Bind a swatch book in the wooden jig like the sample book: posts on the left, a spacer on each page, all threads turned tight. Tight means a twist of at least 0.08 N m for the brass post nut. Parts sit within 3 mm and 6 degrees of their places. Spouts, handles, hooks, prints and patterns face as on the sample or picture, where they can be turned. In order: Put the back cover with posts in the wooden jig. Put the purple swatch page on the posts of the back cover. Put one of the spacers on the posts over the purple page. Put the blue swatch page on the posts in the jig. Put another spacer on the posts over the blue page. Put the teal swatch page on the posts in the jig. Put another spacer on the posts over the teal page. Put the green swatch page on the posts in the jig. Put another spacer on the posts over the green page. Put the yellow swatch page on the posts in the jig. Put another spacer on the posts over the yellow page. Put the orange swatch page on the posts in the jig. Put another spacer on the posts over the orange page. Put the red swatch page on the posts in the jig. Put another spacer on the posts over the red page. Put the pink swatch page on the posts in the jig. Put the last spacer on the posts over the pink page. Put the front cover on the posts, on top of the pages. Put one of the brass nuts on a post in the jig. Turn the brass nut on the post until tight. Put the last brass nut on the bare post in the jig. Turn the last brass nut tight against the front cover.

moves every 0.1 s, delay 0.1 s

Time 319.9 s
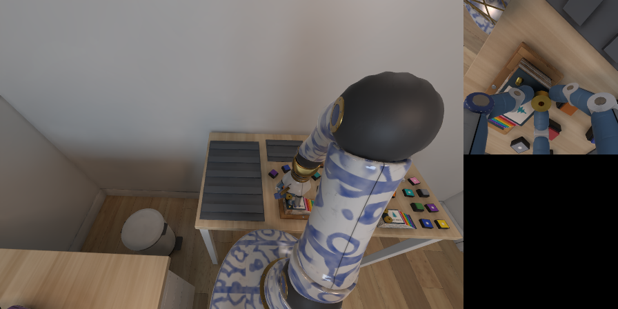C551 R555666337500600500486500599021t500482646i517510645m484510646e543534293

R500491500
R500493500t500499500
Rt500498500m499500500
Rt500498501i501500501
Rt500498501
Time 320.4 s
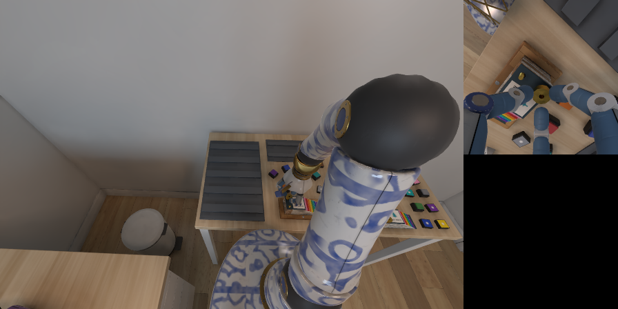C551 R555663337500600500486500599023t500480646i517510646m483510646e543534291

Rm499500501
R500500501500489500500t500505500i497498501m503498501
R500500501500470500500
R500499500500457500500t500505500i496498500m504497500
R500499499499454500500t500503499i495497498m505497498
R500500499499453500500t500512494i485491491m515491491
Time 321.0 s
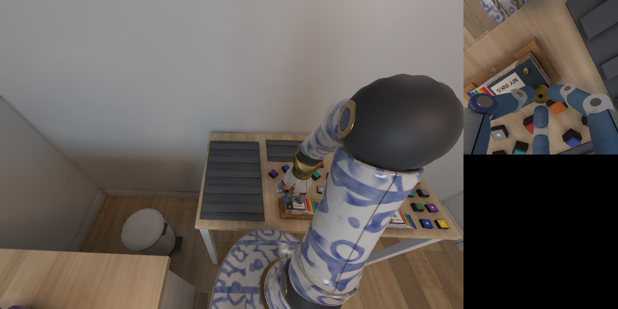C551 R555662337500600500442500581015t500485647i514508647m486508647e545533290

R500500500500453500500t500503499i496498498m504498498
R501500500500453500500t500507497i491495495m509495495
R501500500500453500500t500506497i492496496m508495496
R500500500500454501500t500496502i505503503m495503503
R500500500499454501500
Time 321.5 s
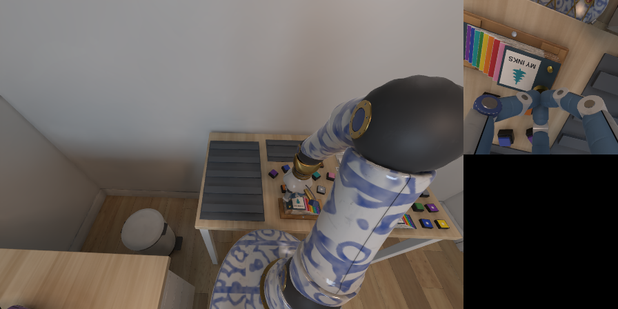C551 R556663337500600500400500505000t500492644i506503643m494503643e548533290

R500500500500453500500i505503503
R500500500500453500500t500498501
R500499500500452500500
R500500500500453500500
R500502500500465500500
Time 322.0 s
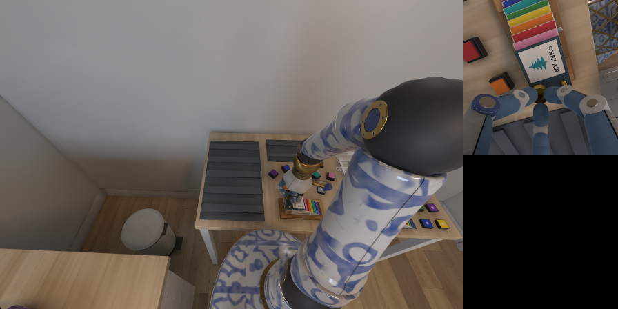C551 R556662337500600500435500424010t500487646i512506646m489507646e551534289

R500504500500483500500
R500504500
R500503499m500500501
Rt500499501
hold
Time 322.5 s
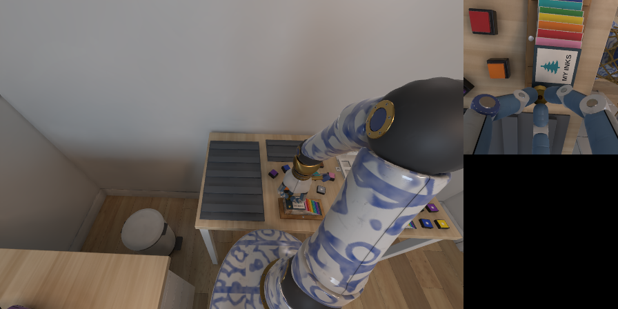C551 R556663337500600500455500411010t500487646i512506646m489507646e552534290

hold
R500503500499513500500
R500503499500534500500
R500504499500548500500t500498501
R500504499500553500500m498500502
R501503499499555500500
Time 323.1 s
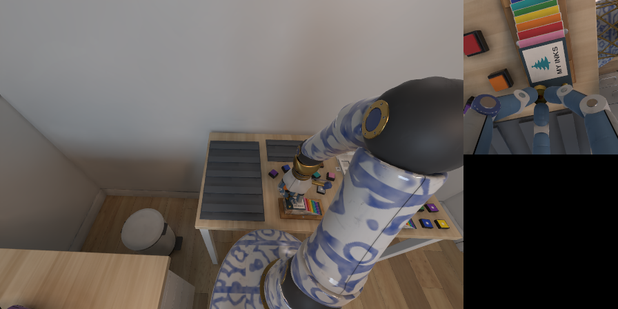C551 R555663337500600500416500446010t500487646i512506646m489507646e550534290

R501503499499554500500
R501504499500554500500t500498501
R501504499500555500500m497499501
R501503499499554500500t500499500
R500503499499554500500m496497502
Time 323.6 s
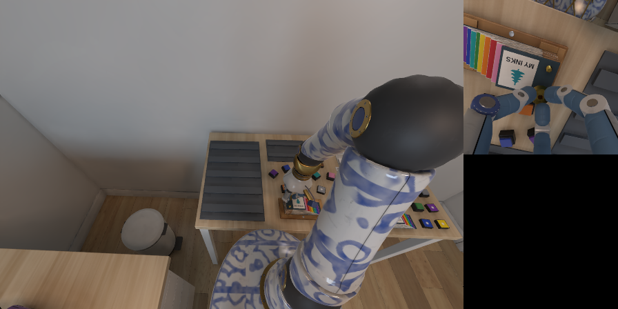C551 R556663337500600501410500544012t500485647i512506646m490508646e546534291

R500503499499554499500
R501504499499554500500t500501500
R501504499500554500500i499501501m496497501
R500504498500554500500i499501501
R500504498499554500500t500501499m495497501
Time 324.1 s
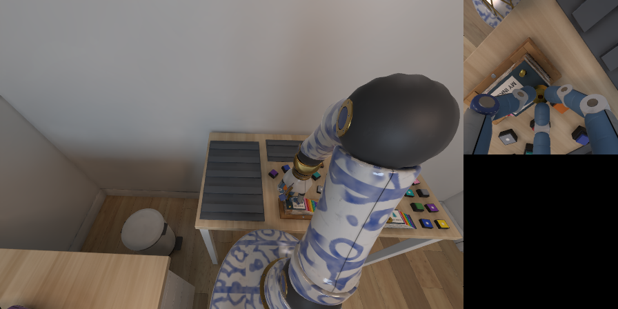C551 R556663337500600501489499599011t500485647i512507646m489507647e543534292

R500503499499554500500m495497501
R500504499500554500500t500501499
R501503498500554500500t500501500
R500503498499555500500t500501500m498499501
R500504499499554500500m500500501
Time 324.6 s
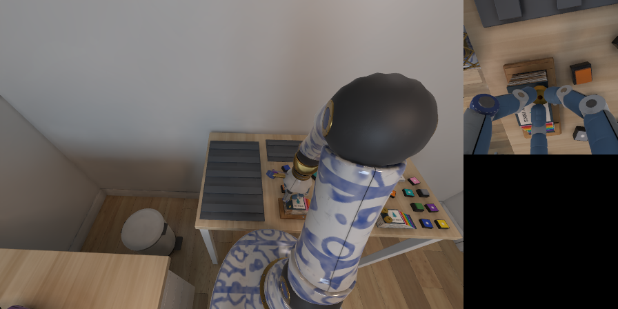C551 R556663337500600500579500562012t500487646i512507647m485505647e539534293

R500503499500555500500m501500500
R500503498500554500500i500501501m502501500
R500504498499554500500m503501499
R500504499499555500500m503501499
R499503499500554500500i499502501m503501499
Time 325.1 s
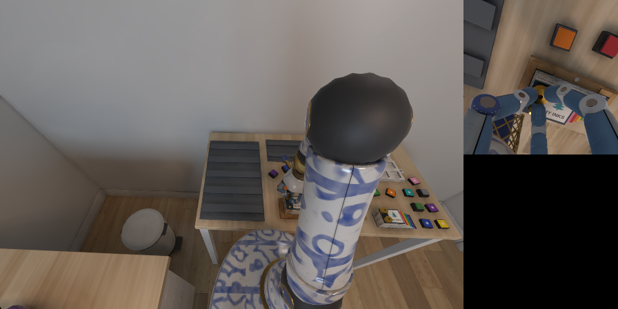C551 R556663337500600500594500465012t500487646i512506646m486506648e533535294

R499503499500554500500m503501499
R499503499500554500500i499503501m503501499
R499503499500555500500
R499503499500554500500m503500499
R499503500500554500500t500499500
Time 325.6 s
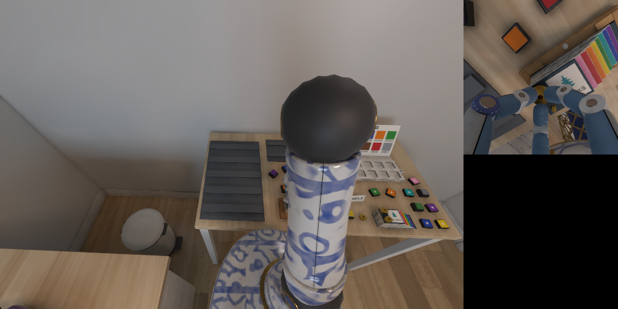C551 R556664337501600500519500402011t500487646i512506646m488507647e526537296

R499503500500542501500
R499503500500521501500i499504501
hold
Rt500500501
Rm502499499
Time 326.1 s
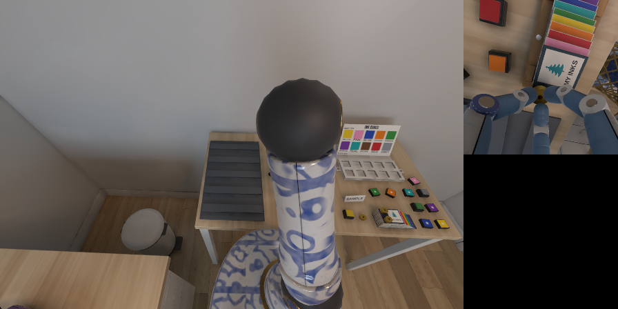C551 R556664337500600500472500404011t500486646i512506646m488507647e522538297

R500497500
R500493500
R499493500500489500500i500500501
R499496500500468500500i500498499m499500500
R500499500500454500500t500500499i500497499m498500501
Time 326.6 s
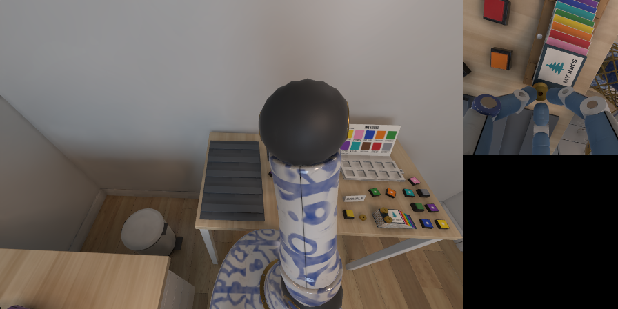C551 R555661337500600500486500401011t500486647i511509648m490506646e525536294

R501500500500450500500
R500500500500450500500
R500500500500449500500
R500500500500449500500
R500500500500449500500
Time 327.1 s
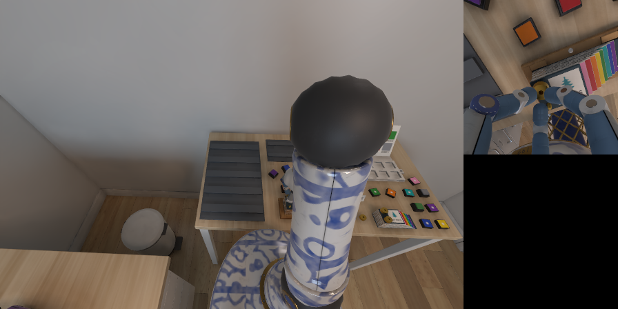C551 R556661337500600500573500432011t500486646i511507647m488506647e532534292

R500499500500450500500
R500499500500450500500
R500500500499450500500
R500500500499449500500
R500500500500450501500
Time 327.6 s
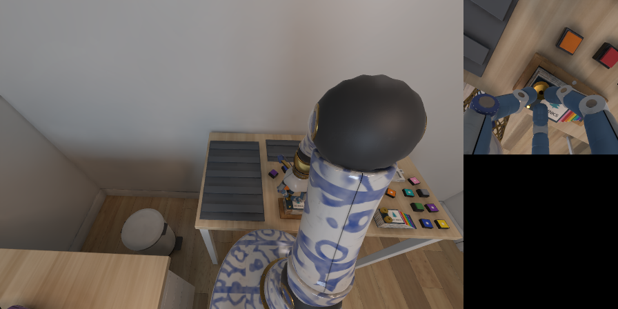C551 R555661337501600500597499522011t500486646i511507647m488506647e537534291

R500500500500449501500
R501500500500449500500
R500500500500449500500
R500500499499450500500
R500500500499450500500
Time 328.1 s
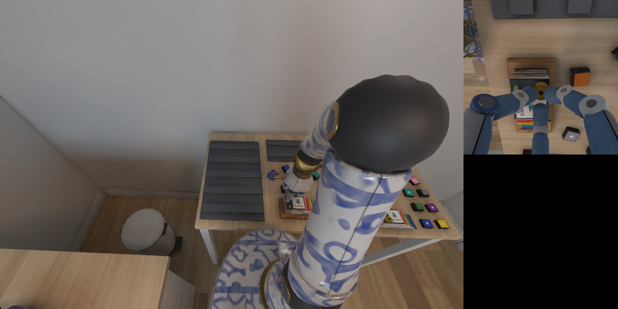C551 R555661337500600500535500594011t500486646i511507647m488506647e541533290

R500500500500450500500
R500500500500449500500
R500500500500449500500
R500500500500449500500
R500500500499450500500
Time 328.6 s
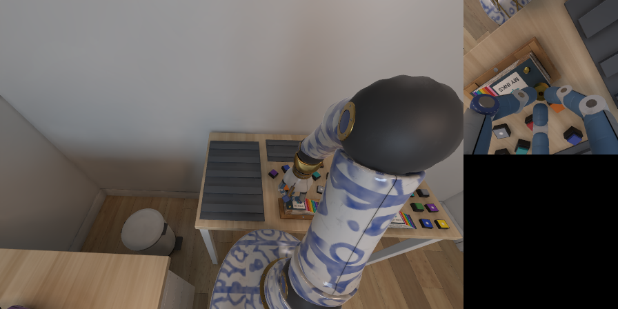C551 R555661337500600500442500582011t500486646i511507647m488506647e544533289

R500500500499449500500
R500500500500450500500
R500500500500450500500
R500500500500450500500
R501500500500450500500
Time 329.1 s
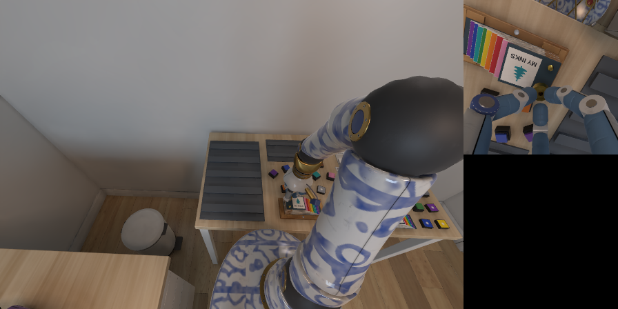C551 R555661337500600500400500507011t500486646i511507647m488506647e546533289

R500499500499449500500
R500500500499449500500
R500503500500461500500
R500508499500482500500
R500508499
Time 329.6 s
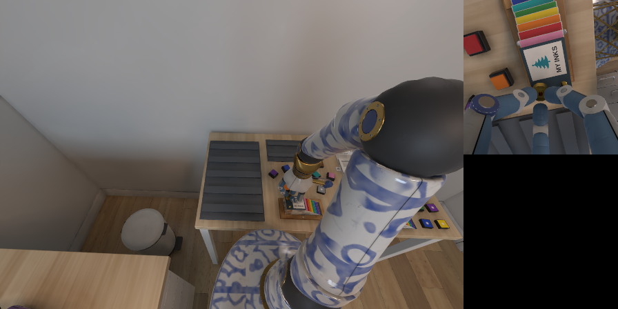C551 R555662337501600500434500425011t500486646i511507647m488506647e550534290

R500504500
hold
Rt500500501
hold
R501503500500513500500
R500503500500534500500m499500501
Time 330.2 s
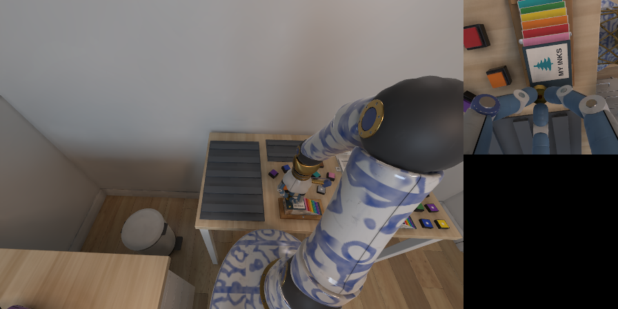C551 R555663337500600500434500425010t500487646i511507647m489507646e550534290

R500503499500548500500t500499501
R500504499500551500500
R500504499500553500500t500498501
R500503499500553500500
R500503499500553500500i501500500
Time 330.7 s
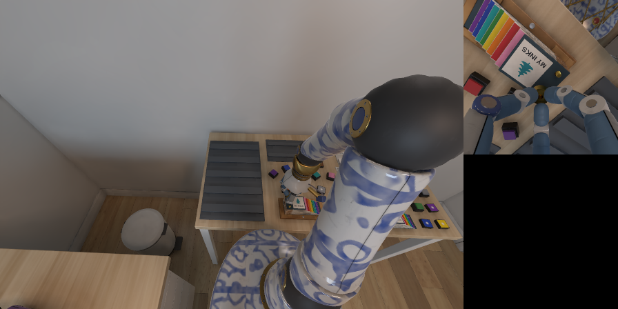C551 R555663337501600501400500505010t500488646i511507647m489507646e546534291

R501504499500553500500
R501504499500552501500t500497501
R500503499500553501500m498499501
R500503499499553500500
R500503499499553500500m498498501
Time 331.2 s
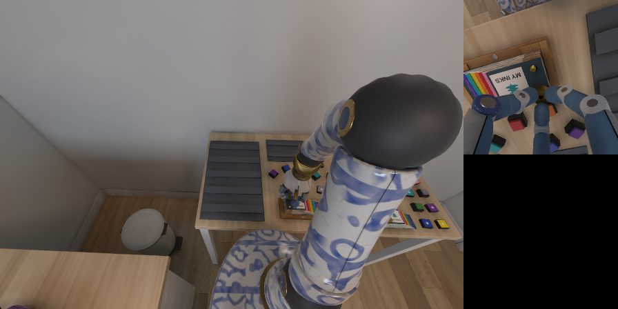C551 R556663337500600501449500586010t500487646i512507647m489508646e543534292

R500503499500553500500t500497501
R500504499500552500500i499500500m497498501
R500504499500553501500
R499503499500553501500
R499503498500553500500i499501500
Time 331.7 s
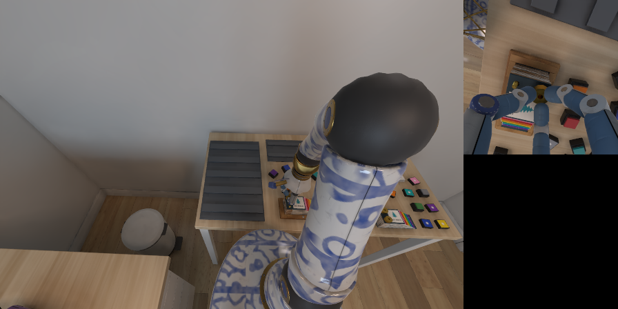C551 R556664337500600500544500590011t500485647i512506646m489507646e539534293

R500503498500553500500
R499503499500553500500m496498501
R499503499500553501500m497499501
R500503499500553501500t500500501m498499501
R500503499500552500500t500501500
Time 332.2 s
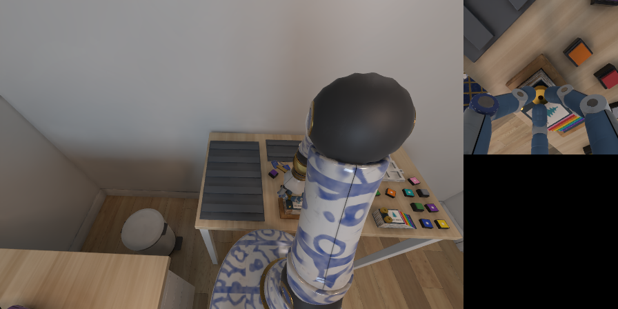C551 R556664337500600501599500512013t500485647i512506646m486506647e535535294

R500503499500553500500m500500501
R500503499499553500500m501500500
R499503499499553500500t500502500i498502501m502500500
R499503499500552500500t500502499
R500503499500553500500m503500499
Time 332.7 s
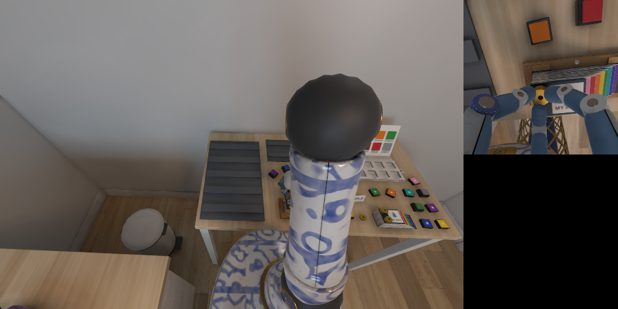C551 R556664337500600500565500424013t500485647i512506646m486506648e528537296

R500503499500553500500t500502499i498502501
R499503499500552500500m504500498
R499503499500553500500i498503501
R499503499500541500500t500502499m505501498
R499503500500520500500
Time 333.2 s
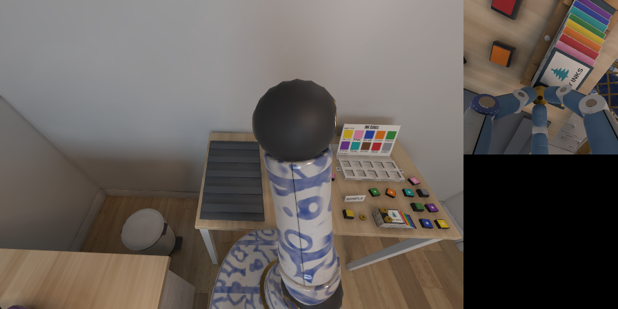C551 R556664337501600500474500403012t500486647i512506646m486506647e519540298

hold
Rt500502500i499504501m504500499
hold
R500497500
R499493500t500501500
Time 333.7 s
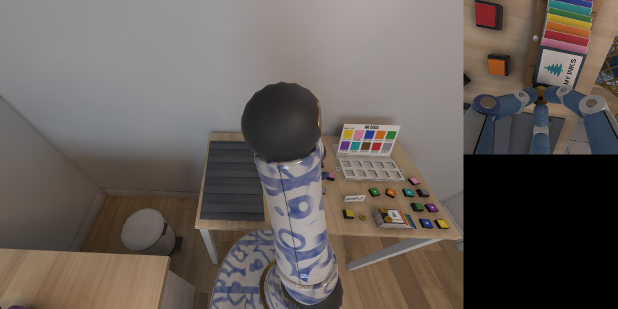C551 R556664337501600500465500406010t500487647i511507647m489507646e518540298

R499493500500489500500t500499500i500501500m502499499
R500496499500468500500i501498499m499499500
R500499500500454501500i501497499m498500501
R500500500500451501500
R500500500500450500500m498500501
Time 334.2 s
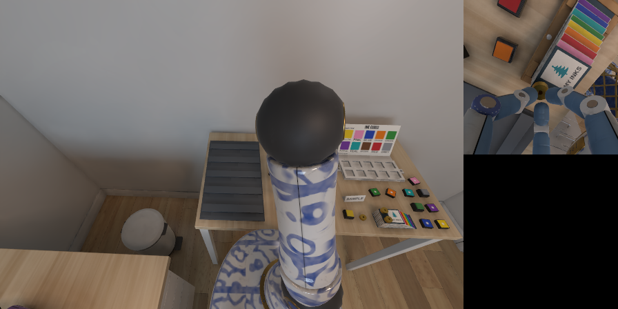C551 R555662337500600500516500401010t500487647i512507646m490507646e525536294

R500500500500450500500
R500500500500449500500m499500500
R500500500500449500500
R500499500500450500500
R500500500500450500500
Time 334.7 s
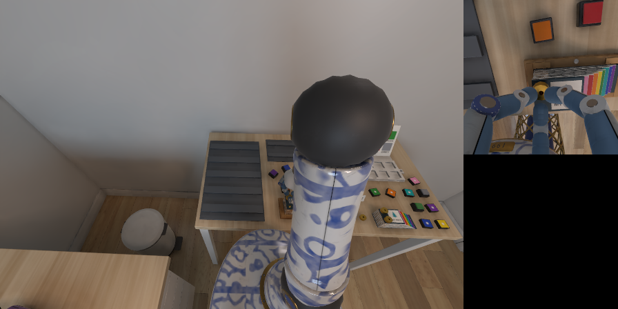C551 R555662337500600500586500450011t500487647i512507646m488507647e531535292

R500500500500450500500
R500500500500450500500
R500500500499450500500
R500500500499449500500
R500500500500450500500
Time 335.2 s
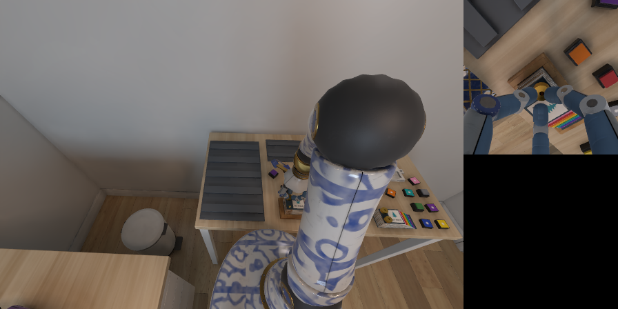C551 R555662337501600500585500552011t500487647i512507646m488507647e538534291

R501500500500450500500
R500500500499449500500
R500500500499450501500
R500499500500450501500
R500499500500449500500
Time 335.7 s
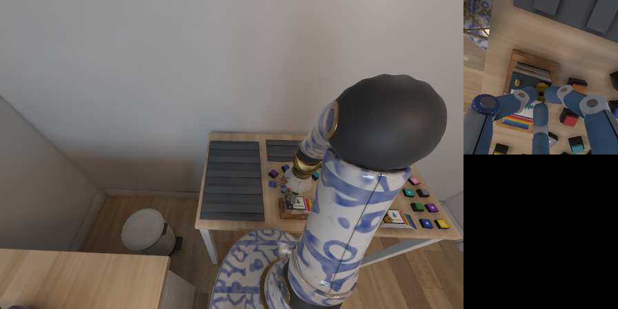C551 R555662337500600500505500600011t500487647i512507646m488507647e542533290

R500500500500450500500
R500500500500450500500
R500500500500450500500
R500500500500449500500
R500500500499449500500
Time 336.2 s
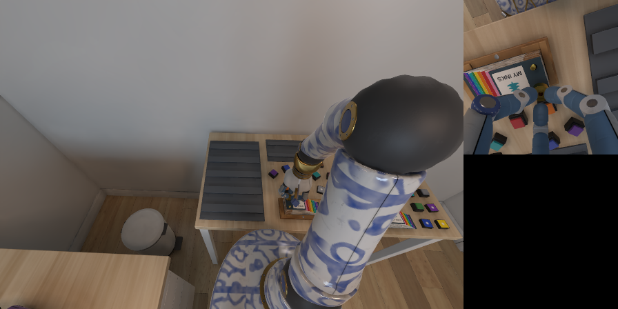C551 R555662337500600500420500560011t500487647i512507646m488507647e545533289

R501500500499450500500
R500500500500449500500
R500500499500450500500
R500500499500450500500
R500500500500450500500
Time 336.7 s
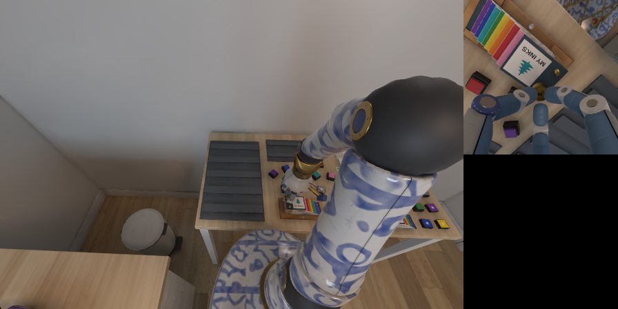C551 R556662337500600500405500467011t500487647i512507646m488507647e548533289

R500503500500461500500
R500508500500482500500
R500508500
hold
Rt500499500
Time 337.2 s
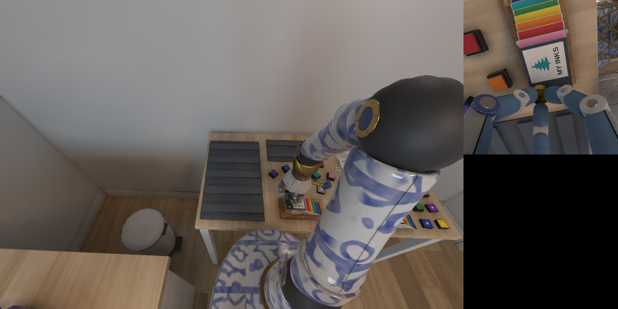C551 R555664337500600500429500429010t500487646i512507646m489507646e549534291

hold
hold
R501503500500512500500
R501503500500533500500t500499501
R501503499500547500500m499500501
R500504499500551500500
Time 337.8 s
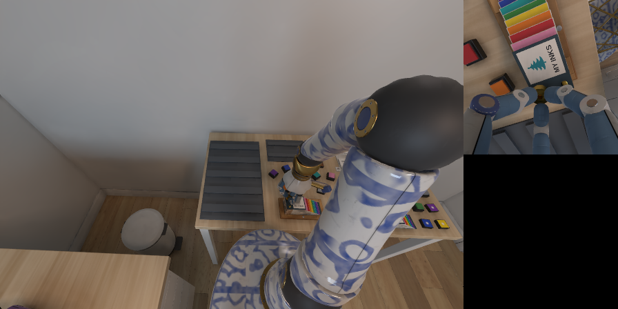C551 R555664337500600501411500455010t500487646i512507646m489507646e548534291

R500504499499552500500m499500502
R501503499499552500500
R501503499500552500500i500500501m498499502
R500504499500553500500
R500504499499552500500
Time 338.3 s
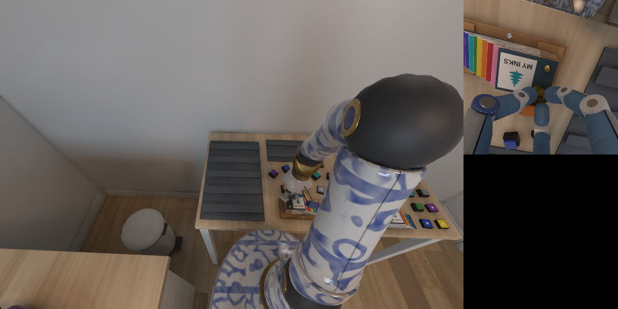C551 R556664337500600501413500548011t500486647i512507647m489507646e545534292

R500503498499552500500
R500503498500552500500i500501500
R500504498500553500500
R500504499499552501500m497498501
R500504499499551501500
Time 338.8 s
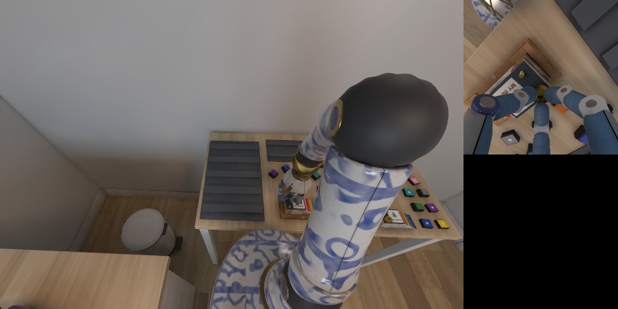C551 R556664337501600501492499600011t500486647i512507647m489508647e541534293

R500503498500552500500
R499503498500552500500
R499503499500552501500m496498502
R499503499500553501500i500499500
R499504499500552500500
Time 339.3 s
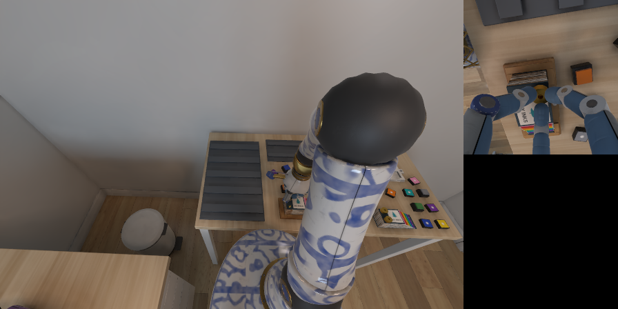C551 R556664337500600501578499562011t500486647i512507647m489507646e537535293

R499503499500552500500
R499503499500552501500t500501500m495498502
R499503499500552501500
R499503499500552500500
R499504500500552500500i500500499m494499502
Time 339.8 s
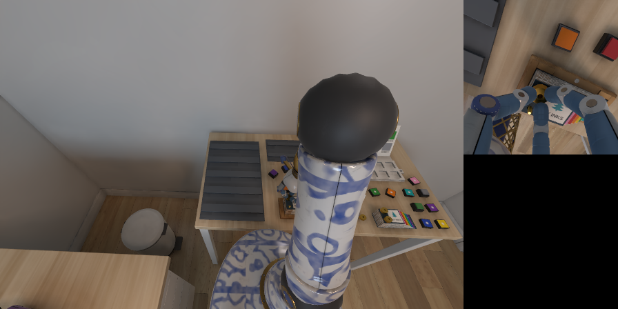C551 R556664337500600500595500470011t500486647i512507647m489506646e531536295

R499503500500552500500t500501499
R499503500500551500500
R499503500501552500500
R499503500501552500500i500500501
R499503500500552500500m494500503
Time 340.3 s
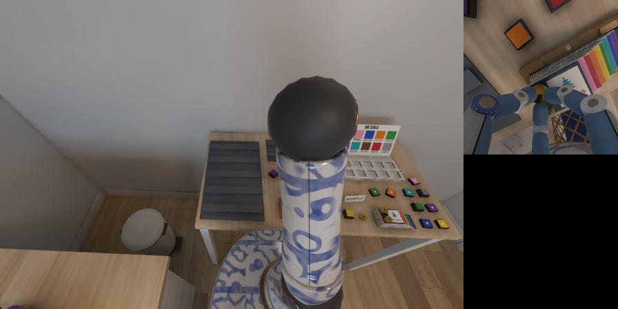C551 R556664337500600500529500404010t500486646i512507646m489506646e523538297

R499502501500553500500
R500502501500540499500
R500503500500519499500
R500502500500506500500t500499501m501501500
Rm504501498
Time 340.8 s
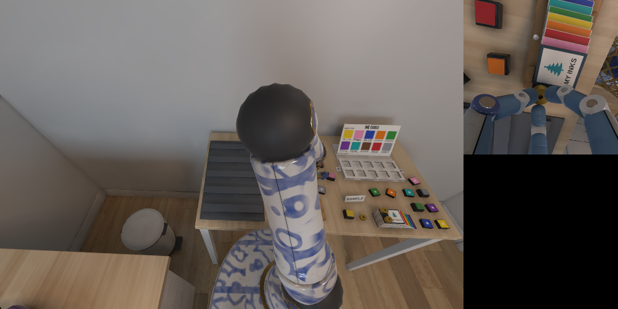C551 R556664337501600500464500407013t500488646i512507647m484506649e516541299

hold
R500497500m504500498
R500492500t500497502
R500492499500488500500t500499501
R500496499500466500500
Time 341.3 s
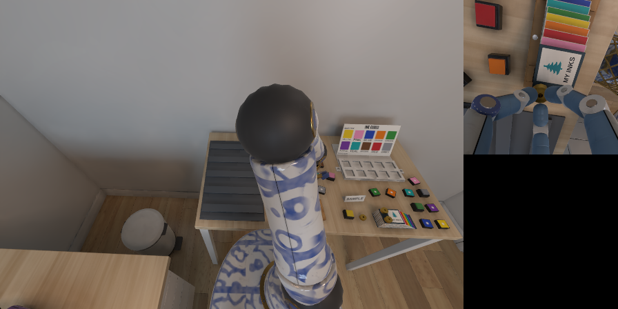C551 R556662337500600500467500406011t500486647i512507647m488507647e517539296

R500499500500451500500
R500500501500446500500t500500499
R500500500500446500500
R500499500500446500500
R500499500499446500500
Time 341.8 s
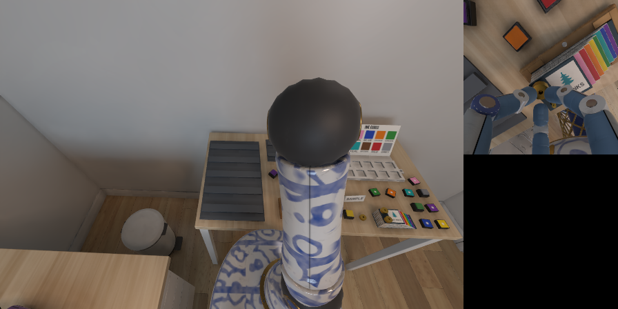C551 R556662337501600500557500418011t500486646i512507647m488507647e528535293

R500500500499446500500
R500500500500446501500
R500500500500446501500
R500500500500447500500
R500500500500447500500
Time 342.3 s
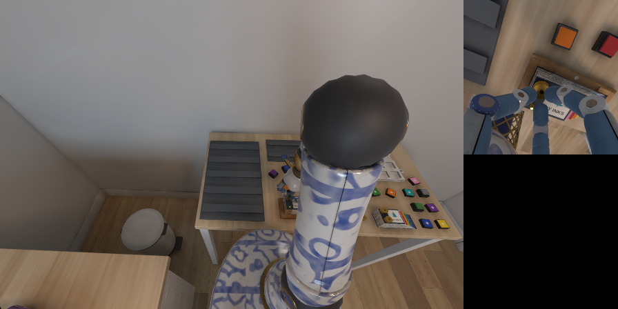C551 R555661337500600500600500508011t500486646i512507647m488507647e535534292

R500500500500446500500
R500500500500446500500
R500500500499446500500
R500500500499446500500
R500500500500446500500
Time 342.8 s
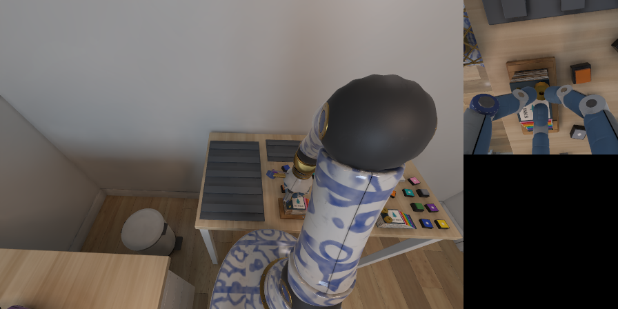C551 R555662337501600500544500590011t500486646i512507647m488507647e539533291

R501500499500446500500
R500500500499447500500
R500500500499447500500
R500499500500445501500
R500499500500446501500
